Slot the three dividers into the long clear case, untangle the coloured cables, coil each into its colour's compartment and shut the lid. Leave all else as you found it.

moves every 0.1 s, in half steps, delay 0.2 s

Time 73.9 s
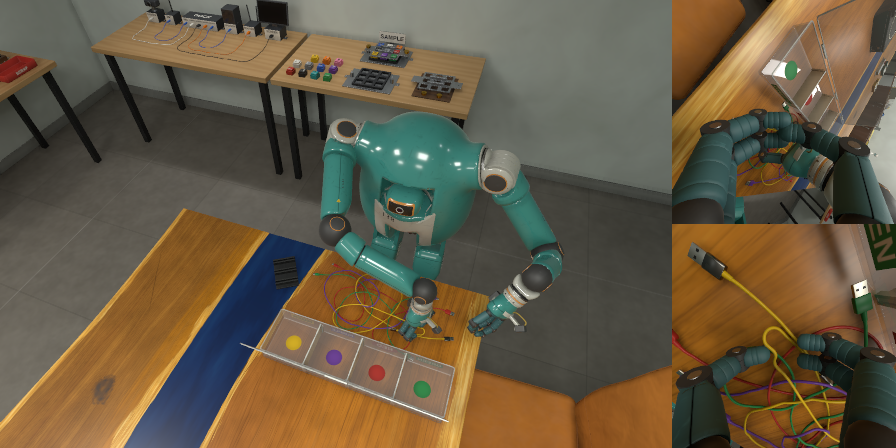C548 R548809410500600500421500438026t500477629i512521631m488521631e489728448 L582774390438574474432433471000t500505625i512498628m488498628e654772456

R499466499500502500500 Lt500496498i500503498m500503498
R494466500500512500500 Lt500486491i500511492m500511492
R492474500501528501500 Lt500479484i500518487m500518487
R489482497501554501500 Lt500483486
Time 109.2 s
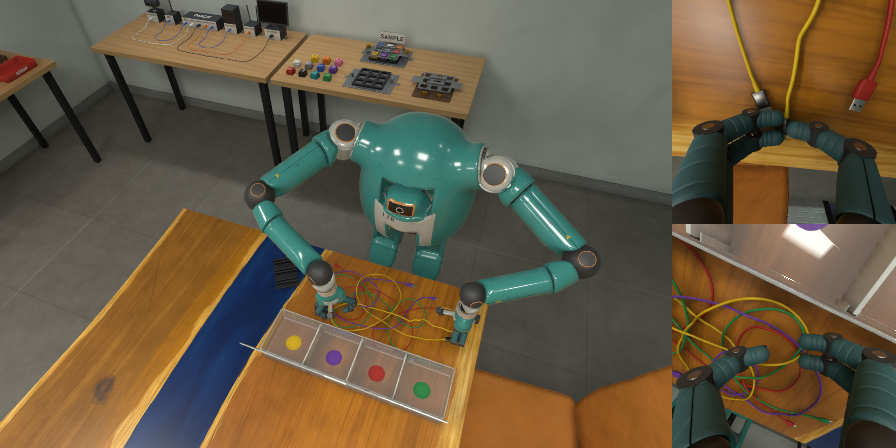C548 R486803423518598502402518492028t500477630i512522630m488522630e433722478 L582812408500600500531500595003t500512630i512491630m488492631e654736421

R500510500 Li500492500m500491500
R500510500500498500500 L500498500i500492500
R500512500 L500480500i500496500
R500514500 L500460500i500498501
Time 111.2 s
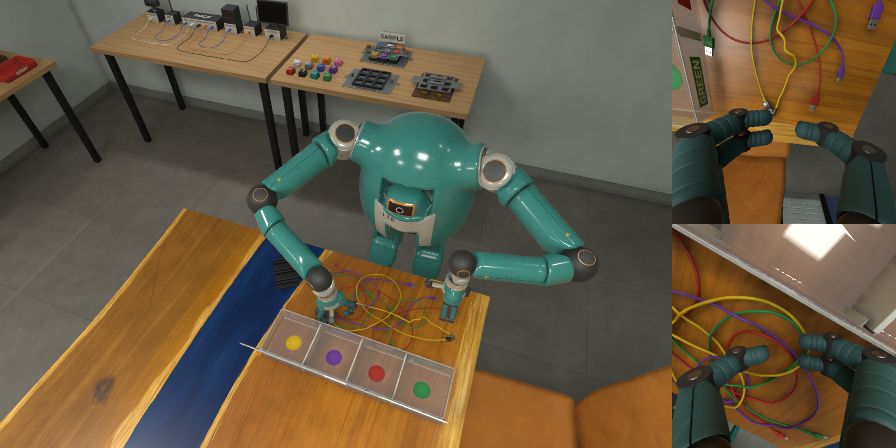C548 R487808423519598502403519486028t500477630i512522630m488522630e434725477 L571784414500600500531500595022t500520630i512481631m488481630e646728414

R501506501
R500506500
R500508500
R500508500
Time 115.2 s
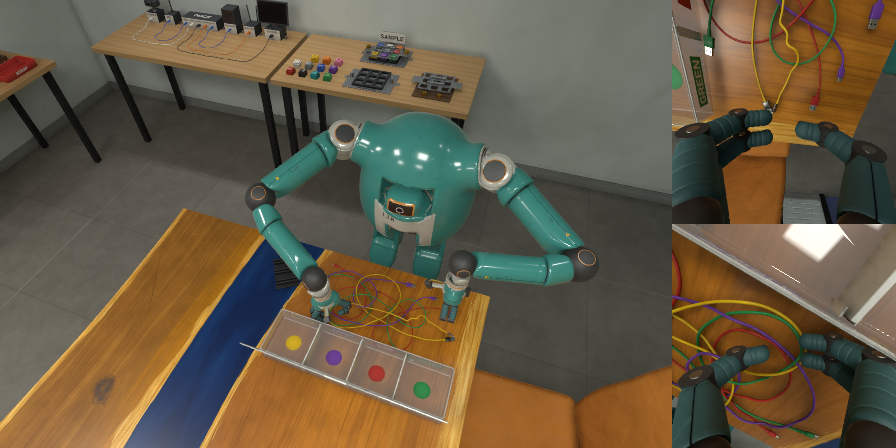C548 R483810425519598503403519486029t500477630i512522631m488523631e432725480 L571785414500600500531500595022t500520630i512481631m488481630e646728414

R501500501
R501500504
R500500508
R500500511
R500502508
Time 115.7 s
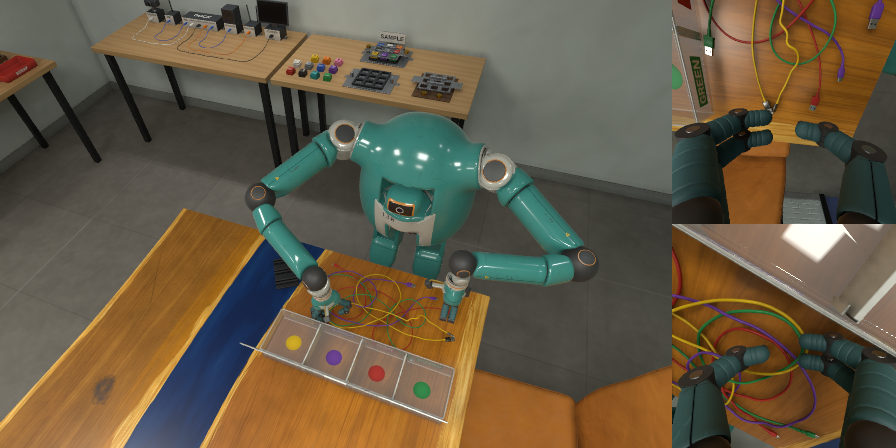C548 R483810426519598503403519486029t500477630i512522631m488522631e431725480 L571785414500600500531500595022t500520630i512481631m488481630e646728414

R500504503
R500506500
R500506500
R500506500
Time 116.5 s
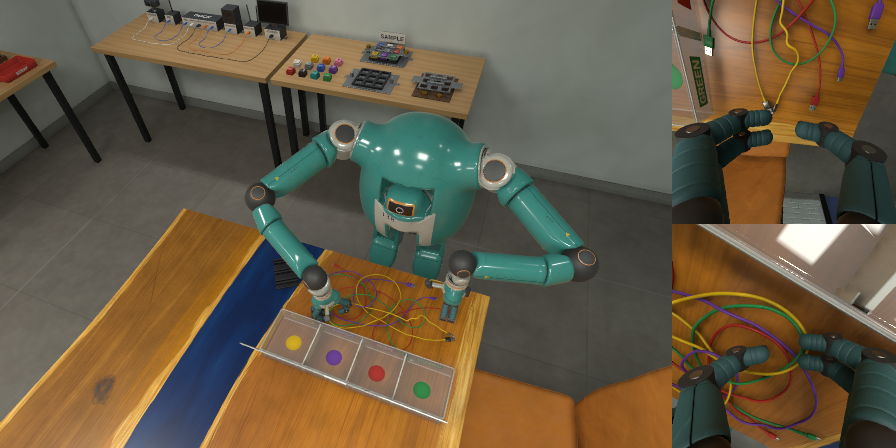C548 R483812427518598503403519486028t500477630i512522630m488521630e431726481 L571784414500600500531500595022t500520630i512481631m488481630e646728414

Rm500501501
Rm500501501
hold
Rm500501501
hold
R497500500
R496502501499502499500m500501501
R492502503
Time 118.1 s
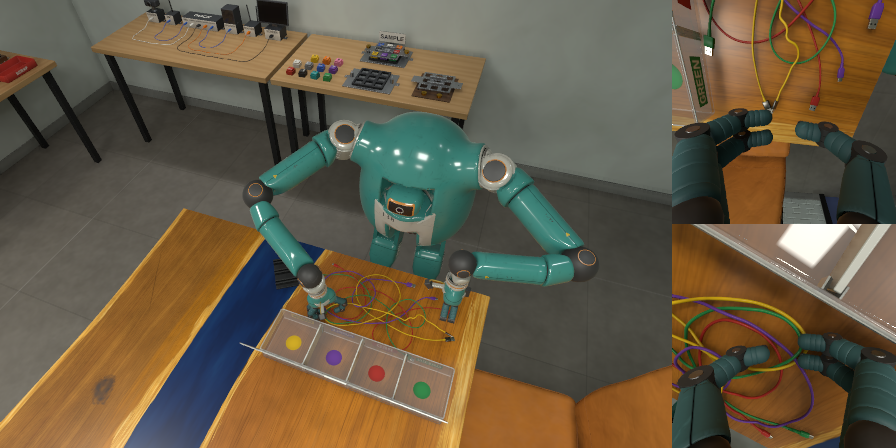C548 R479811428519598502403519486028t500477630i512521630m488522630e429725483 L571785414500600500531500595022t500520630i512481631m488481630e646728414

R500498500
R500494500500498500500
R500492500i500501501
R500492500
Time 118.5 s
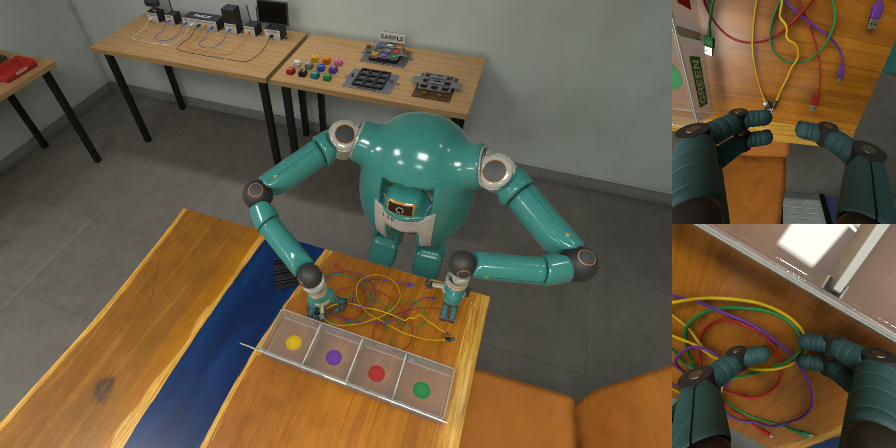C548 R479811429519598503403519486028t500477630i512522630m488522631e429725483 L571785414500600500531500595022t500520630i512481631m488481630e646728414

hold
hold
hold
R501500501
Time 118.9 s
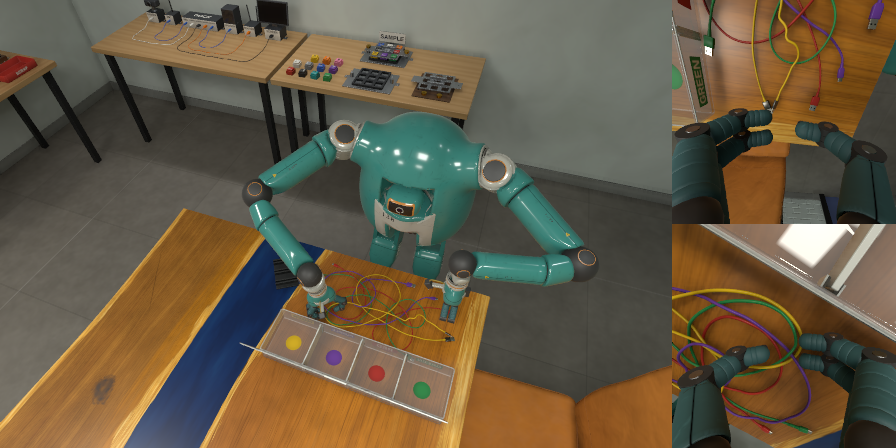C548 R479810429519598503403519486029t500477630i512523631m488522631e429725484 L571785414500600500531500595022t500520630i512481631m488481630e646728414

R503500506
R504500507
R501502504
R501506501
R500506500
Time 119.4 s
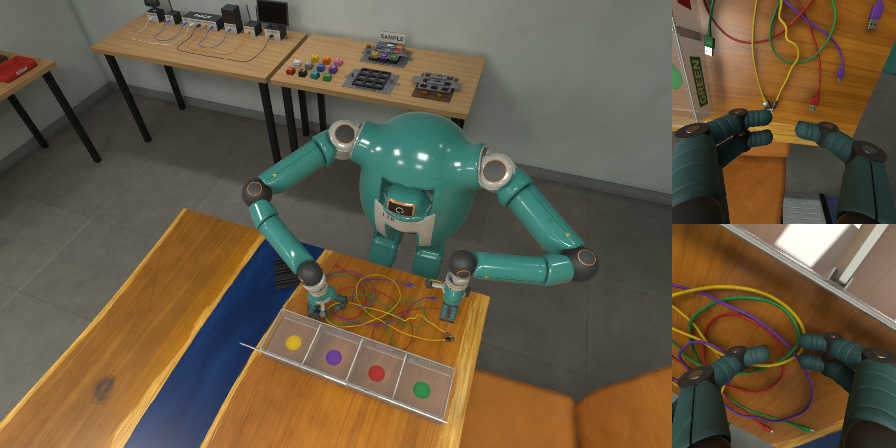C548 R480810430519598503403519486029t500477630i512523631m488522631e429725484 L571785414500600500531500595022t500520630i512481631m488481630e646728414

R500506500
R500508500
R500508500
R500500500
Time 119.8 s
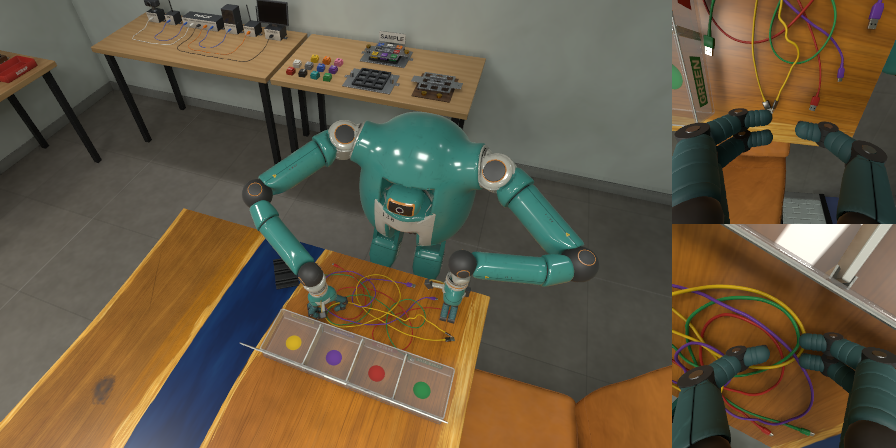C548 R480811430519598503403519486029t500477630i512522631m488522631e429725484 L571785414500600500531500595022t500520630i512481631m488481630e646728414

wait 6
R499500501
R494502503i500499500
R490502504501502501500
R487502504
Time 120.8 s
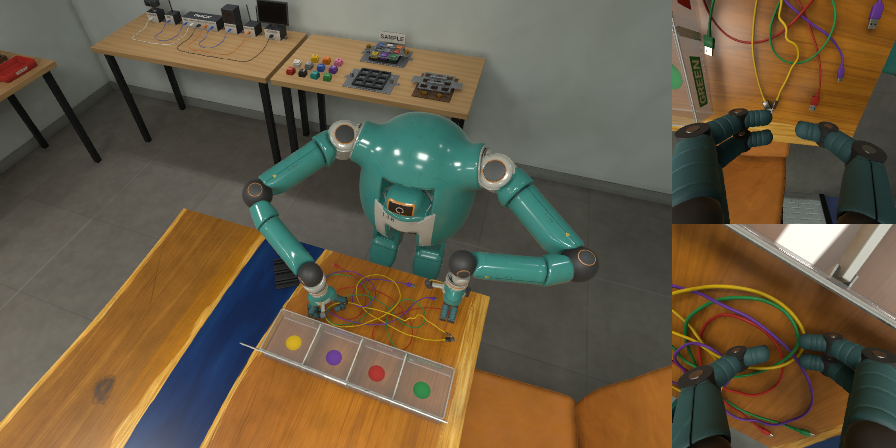C548 R479811430519598503403519486028t500477630i512522631m488522631e429725484 L571785414500600500531500595022t500520630i512481631m488481630e646728414

R485502507i500501500
R482502507
R486500506
R493500502i500502501
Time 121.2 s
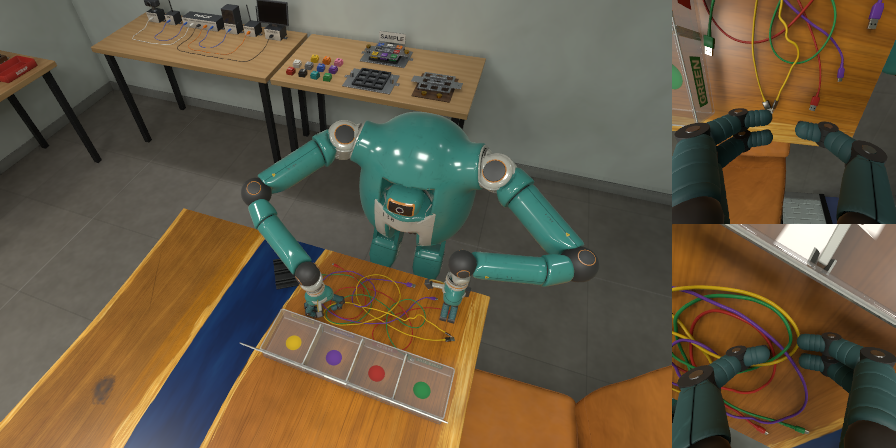C548 R476812431519598503403519487028t500477630i512521630m488522631e427725486 L571785414500600500531500595022t500520630i512481631m488481630e646728414

hold
hold
R500494500
R501488501497498500500
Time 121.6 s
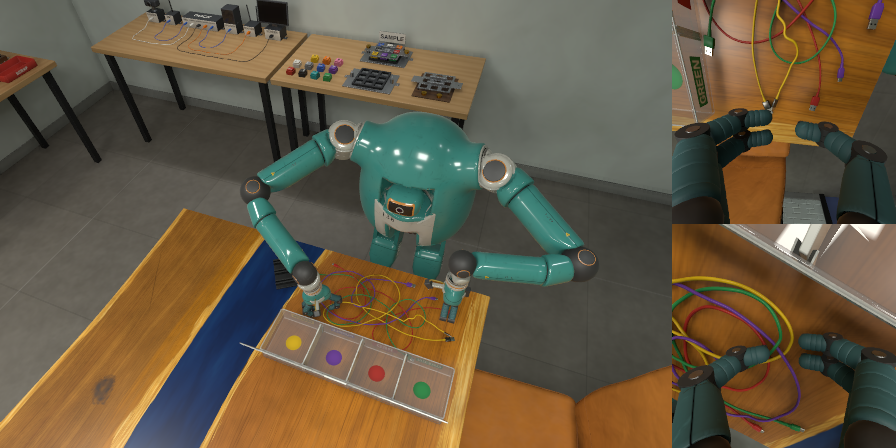C548 R475812432519598503403519487028t500477630i512522631m488522631e427725487 L571785414500600500531500595022t500520630i512481631m488481630e646728414

R508488500
R516492498
R516496498
R514500500
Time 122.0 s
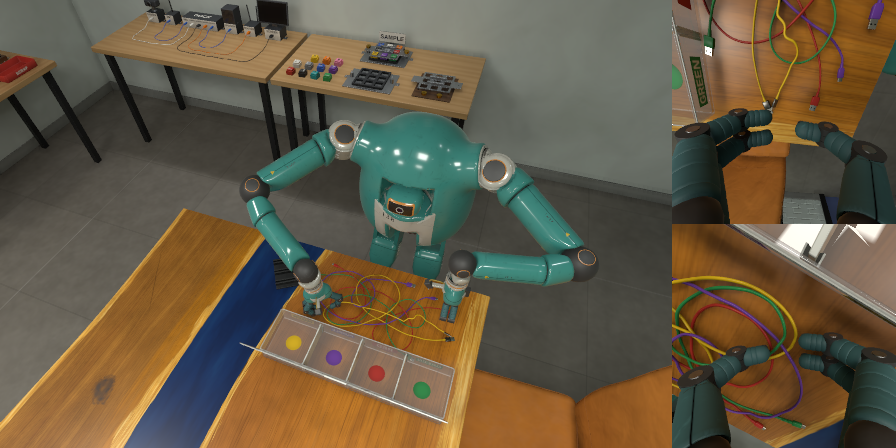C548 R477810431519598502403519486029t500477630i512522631m488522631e427724487 L571785414500600500531500595022t500520630i512481631m488481630e646728414

R508504500
R503504500
hold
hold
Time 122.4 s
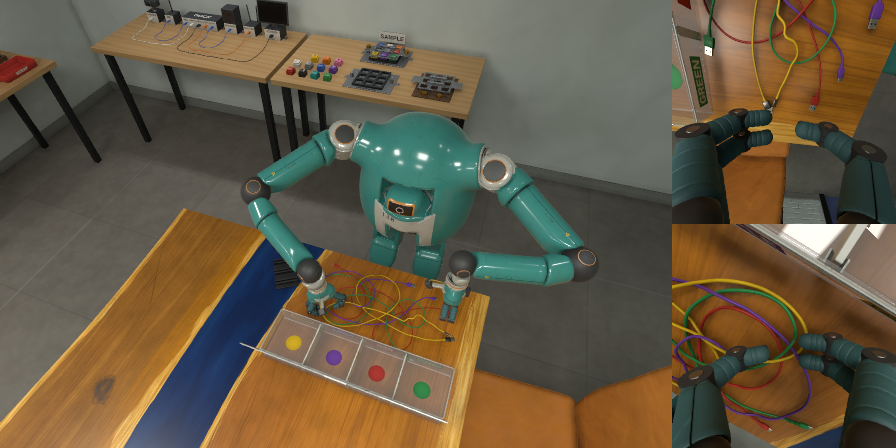C548 R479810431519598502403519486029t500477630i512522631m488522631e428724486 L571785414500600500531500595022t500520630i512481631m488481630e646728414

hold
R500504500
R500506500
R500508500
R500506500
R500506500
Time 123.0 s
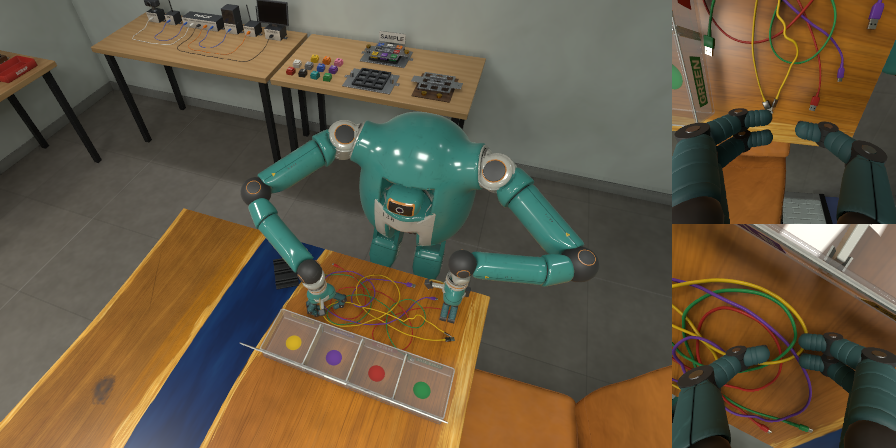C548 R479811431519598502403519486029t500477630i512522631m488522631e428725486 L571785414500600500531500595022t500520630i512481631m488481630e646728414

R500508500
R500500500
hold
hold
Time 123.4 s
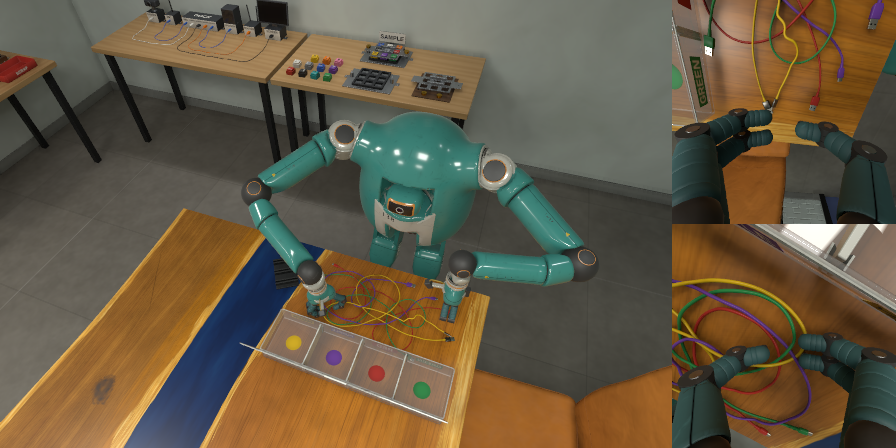C548 R479812431518598502403518486028t500477630i512521630m488522631e428725486 L571784414500600500531500595022t500520630i512481631m488481630e646728414

hold
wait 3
R497500500501500499500
R494502503
R490502504
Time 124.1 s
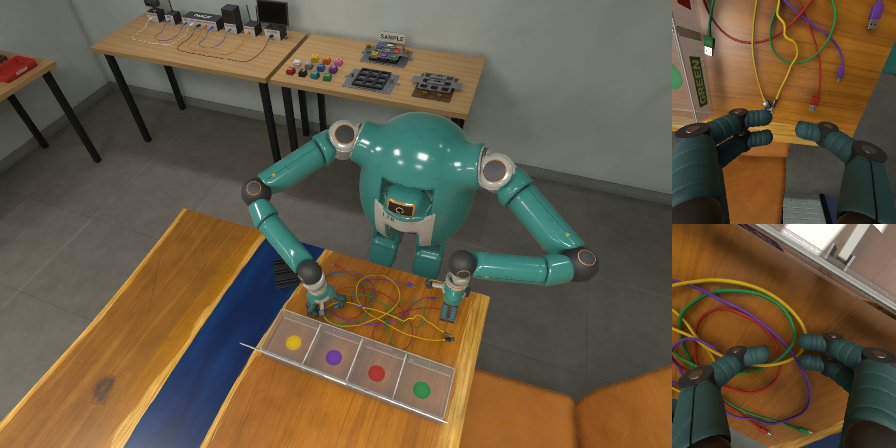C548 R479811431519598502403519486028t500477630i512522630m488522631e428725486 L571785414500600500531500595022t500520630i512481631m488481630e646728414

R486502506
R482502507
R480504509
R480504509
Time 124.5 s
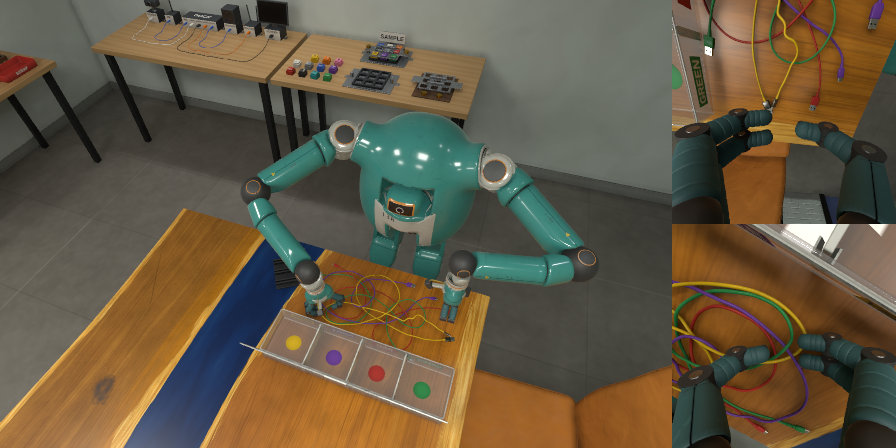C548 R476812432519598503403519486028t500477630i512521630m488522631e427725488 L571785414500600500531500595022t500520630i512481631m488481630e646728414

R479504507i500503502
R479504507
R482504507i500505503
R489504506
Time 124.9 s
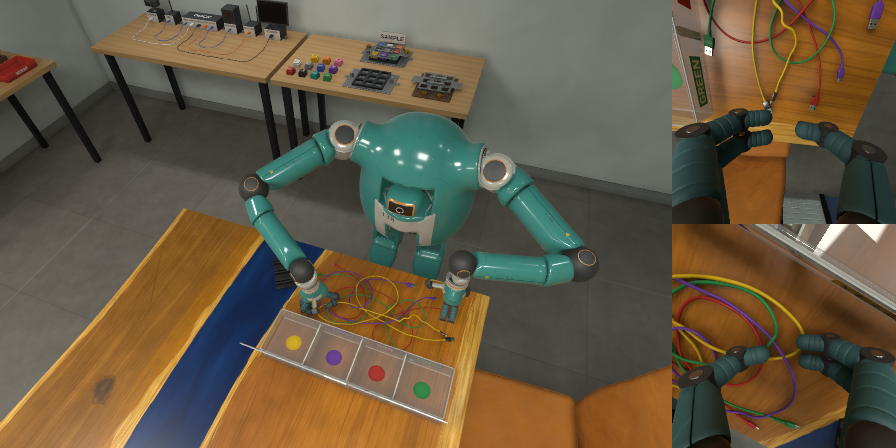C548 R472812434519598503403519485027t500477630i512519629m488522631e425724490 L571785414500600500531500595022t500520630i512481631m488481630e646728414

R494504503i500506503m500499500
Ri500507503
Ri500508504
hold
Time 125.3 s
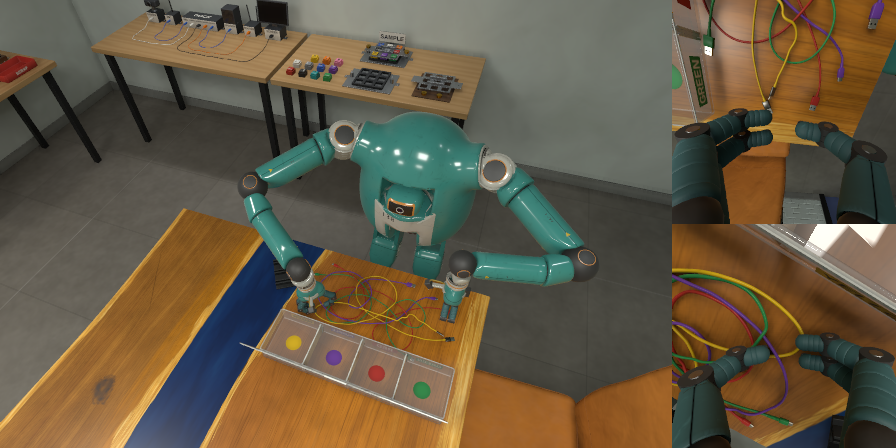C548 R470812435519598502403519485027t500477630i512519629m488522631e425724491 L571785414500600500531500595022t500520630i512481631m488481630e646728414

Ri500509504
hold
Ri500510504
hold
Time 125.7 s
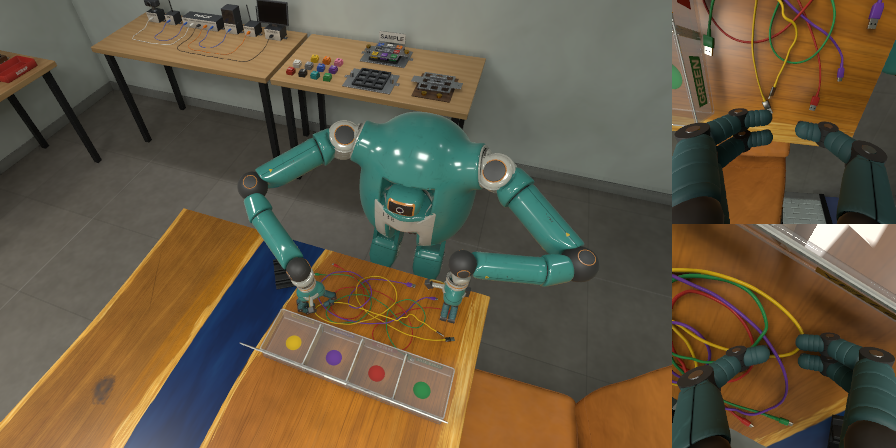C548 R471812435519598502403519485027t500477630i512519629m488522631e425724491 L571785414500600500531500595022t500520630i512481631m488481630e646728414

Ri500510504
Ri500511505
L487500499501494501500t500495500i500505500m500505500
Ri500511505 L462502496504482501500
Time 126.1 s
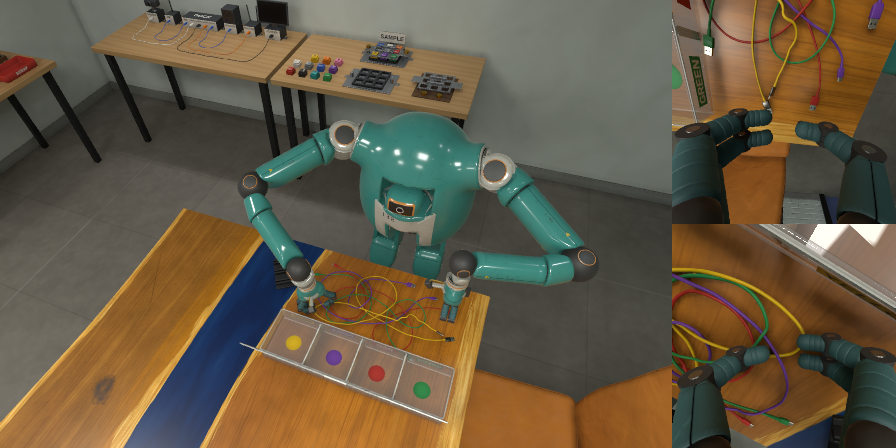C548 R471812435519598502403519485027t500477630i512520630m488521631e425724491 L571785414500600500531500595022t500520630i512481631m488481630e646728414

L435504501509468503500i500505500m500505500
Ri500511504 L413504518513452504500t500497500i500505500m500505500
Ri500512505 L406506540516442507500t500497500i500505500m500505500
L412506556516440507500t500497500i500505500m500505500
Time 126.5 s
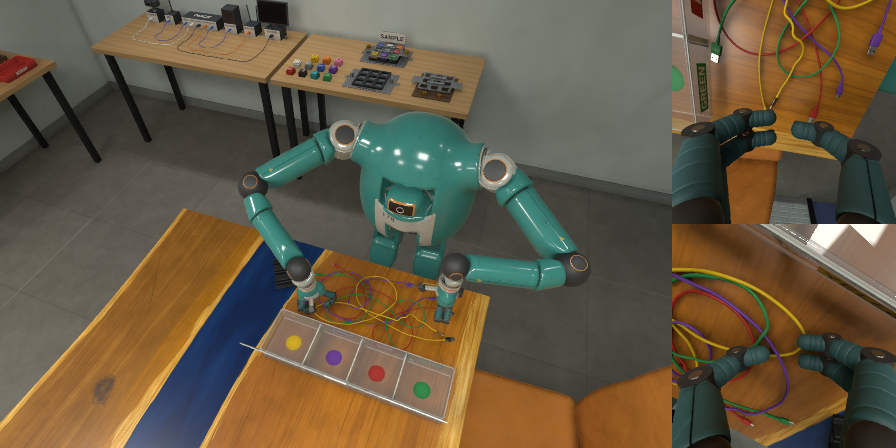C548 R471812435519598502403519485027t500477630i512521630m488521631e424724491 L561785415498600504514496599012t500515630i512486631m488486630e634734410

L418506565516438507500t500496500i500505500m500505500
L420506565517438508500t500496500i500505500m500505500
Ri500512505 L419508563518438507500t500496500i500505500m500505500
L415508556517438505500t500496500m500503500
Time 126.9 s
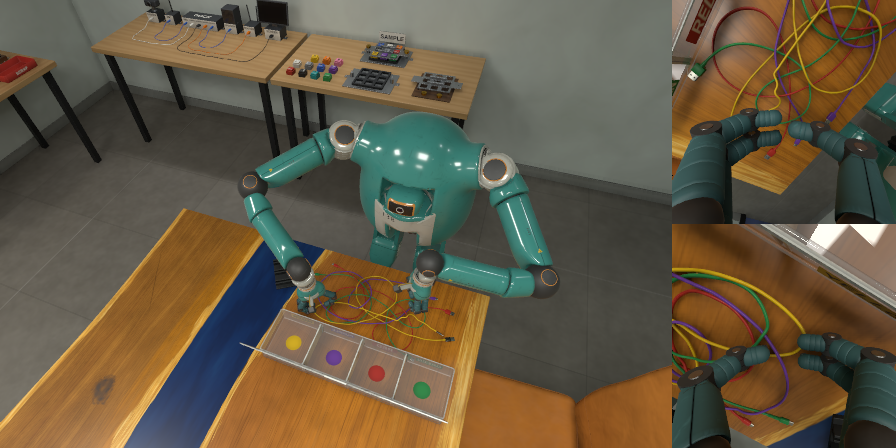C548 R471812435519598502403519485027t500477630i512521630m488521631e425724491 L542786428489598514469484594002t500511630i512491631m488492631e619744410

Ri500513505 L413510549516438507500t500500499i500501499m500501500
L417516542517438508500t500498498i500502499m500502499
L430528535514446505500t500496497i500504498m500504498
L454544525509468503500t500496498
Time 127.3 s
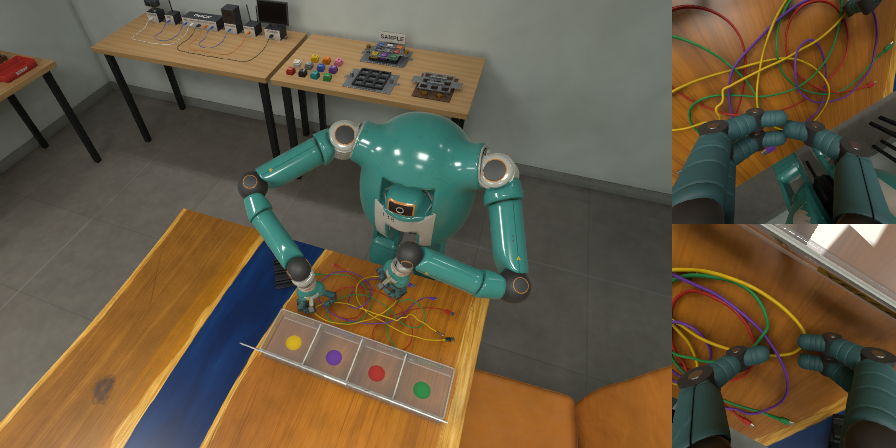C548 R471812435519598502403519485028t500477630i512521630m488521631e424724491 L523788440477596518432471567000t500508630i512495631m488496631e605755415

Ri500513505 L473550513503488503500e493524518
L490548504t500499500i500501500m500501500
L497534500m500501500
L499516499m500501500
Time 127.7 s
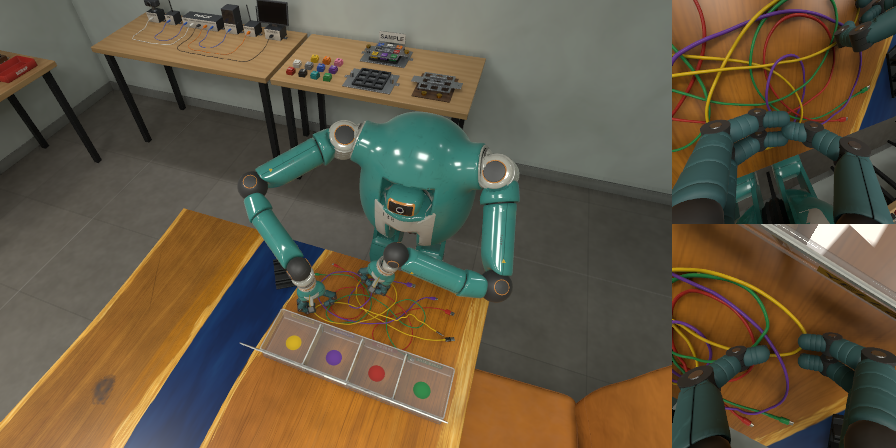C548 R471812435519598502403519485028t500477630i512522630m488521631e424724491 L514798445471594518420466549000t500506628i512497630m488497630e602761420

Lm500500499
Ri500513505
hold
Lm500501500
hold
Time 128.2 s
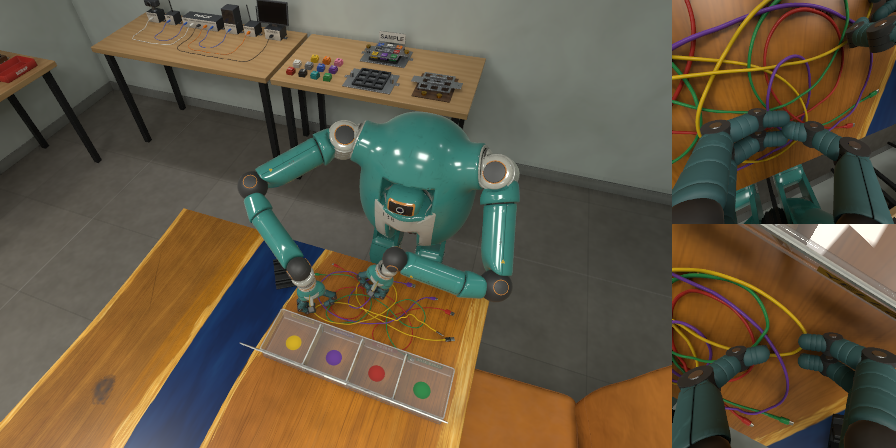C548 R471812435519598502403519485028t500477630i512522630m488521631e424724491 L514801445471594518420466550000t500506629i512497630m488497630e602762420

L497508500
L490526504
L486542506
L490546502
L496540499
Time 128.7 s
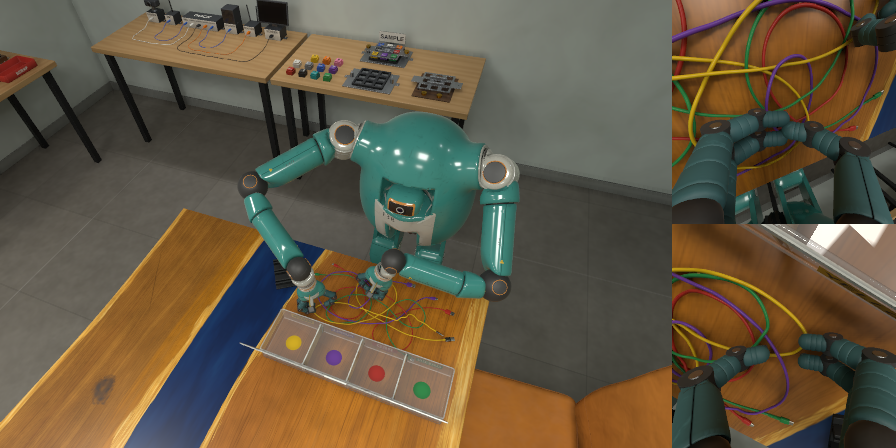C548 R471812435519598502403519485028t500477630i512522630m488521631e424724491 L512806446471594518420466550000t500507629i512497630m488497630e602764422

L500522500m500502499
Lt500497498i500503498m500503498
Li500502499
hold
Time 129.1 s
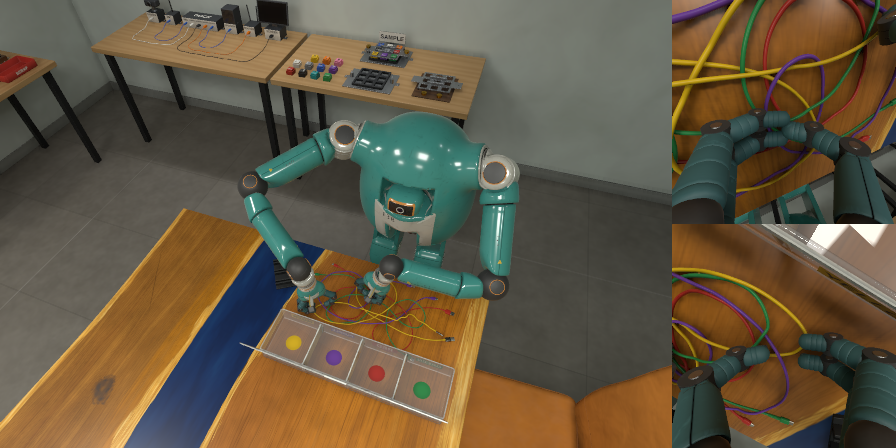C548 R471812435519598502403519485028t500477630i512522631m488521631e424724491 L512811446471594518420466550000t500506628i512498630m488498630e602766424

L499502499m500502499
L499506499
L497510500
Ri500512505 L499512501
R499500499500500500500 L500500500
hold
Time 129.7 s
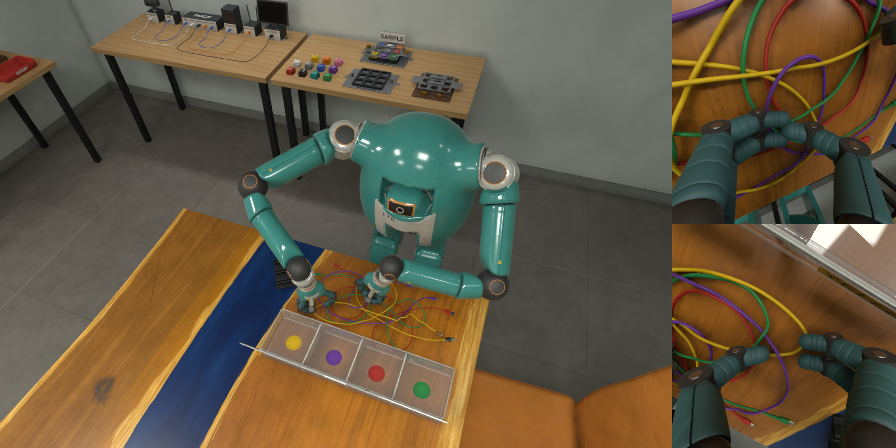C548 R471812435519598502403519485028t500477630i512522631m488521631e425724491 L512812446471594518420466550000t500506628i512498629m488498629e602766424

hold
R497504500i500509504
hold
Ri500508503
Ri500507503 L497502500
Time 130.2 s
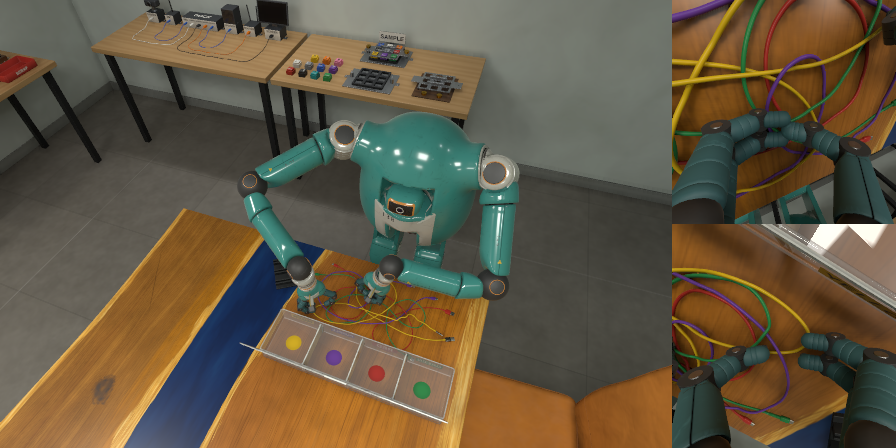C548 R471811435519598502403519485029t500477630i512525632m488521631e424723491 L512812446471594518420466550000t500506628i512498630m488498629e602766424

hold
Ri500506502 L497504500
Ri500505502
hold
Ri500504502
hold
Ri500504501
Ri500503501
R497504500
R493504502501502499500i500503501 L499504501
R485502504i500503501
R475504506i500503501
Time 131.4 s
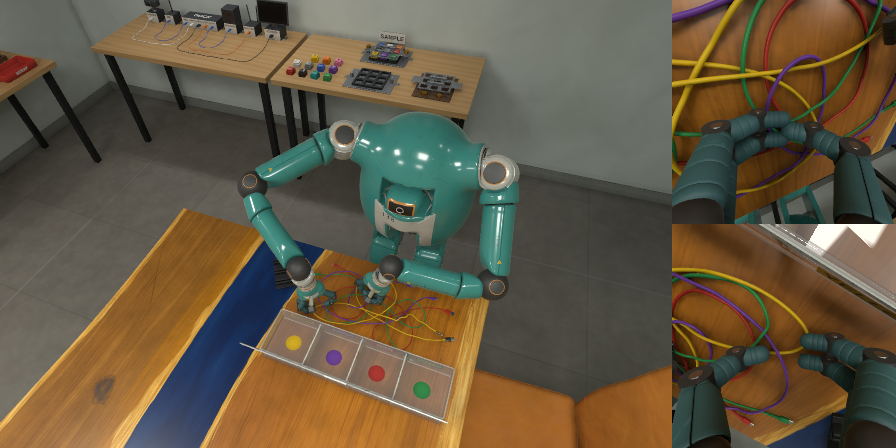C548 R470811435519598502403519486029t500477630i512523631m488521631e424723492 L512812446471594518420466550000t500506628i512498630m488498629e602766424

R469504506i500502501
R466506509
R465506510i500503502
R465506510
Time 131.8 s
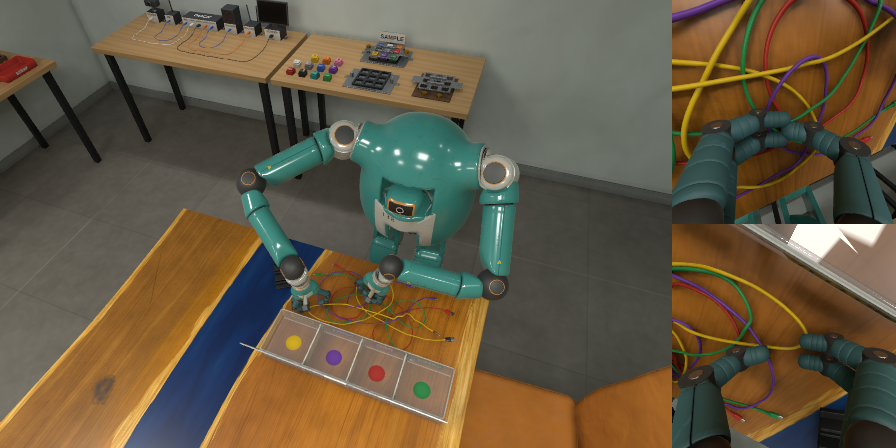C548 R464812437519598502403519486028t500477630i512522630m488521631e423723495 L512812446471594518420466550000t500506628i512498630m488498629e602766424

R466506509
R469506509
R475506506i500506504
R486506503i500507504
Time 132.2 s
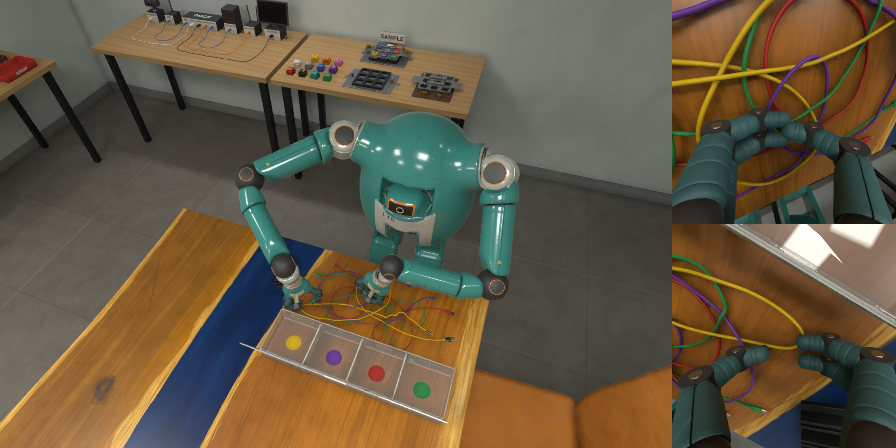C548 R458812439519598502403519486027t500477630i512520629m488521631e421722499 L512812446471594518420466550000t500506628i512498630m488498629e602766424

R494506503i500508504
Ri500509504m500501500
Ri500510504
R499494501t500503499i500503502m500498500
R496480501503500500500i500500501
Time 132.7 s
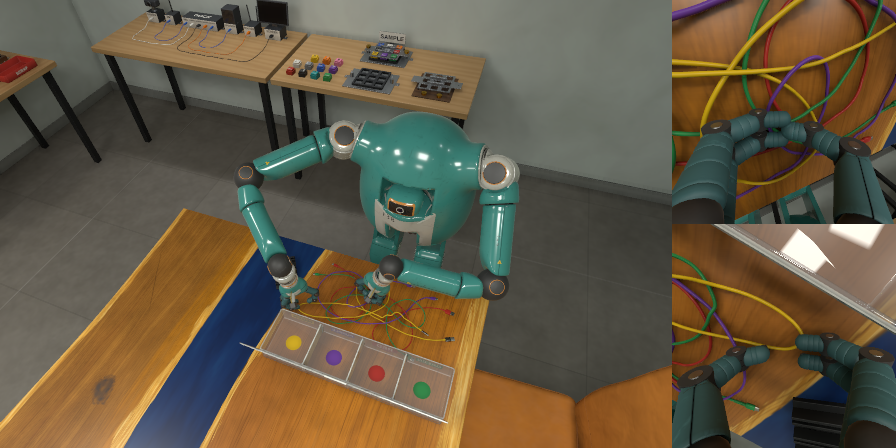C548 R456812439519598502403519486026t500477630i512519629m488522630e421722499 L512812446471594518420466550000t500506628i512498630m488498629e602766424

R499470501503506500500t500505498i500495499m500496499
R506468500504516501500t500501500i500498500m500499500
R508474500506532503500i500499500m500499500
R508484500506556506500t500503499i500498499m500497499
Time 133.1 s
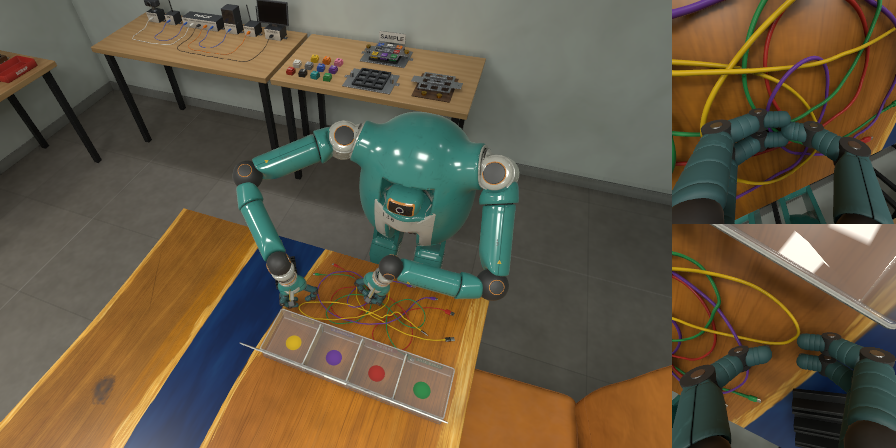C548 R456807439519598503402519490021t500481629i512519630m488519630e420719500 L512812446471594518420466550000t500506628i512498630m488498629e602766424

R507490501507574507500t500499500i500499500m500500501
R507494501507580507500t500502499i500497499m500498499
R508496500507582507500t500500501i500499501m500499501 L497506500
R510496501507582507500t500501500i500499500m500498500
